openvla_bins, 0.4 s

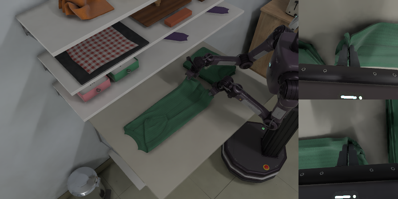R 294 -158 1911, -19 42 89, 76 -50 40, 2. L 431 -41 1812, -26 33 91, -76 51 -40, 3. Base. Camera 1495, -6 -61 -79

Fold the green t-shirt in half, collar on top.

126 127 125 129 127 129 0 127 127 125 128 127 129 0 128 128 128
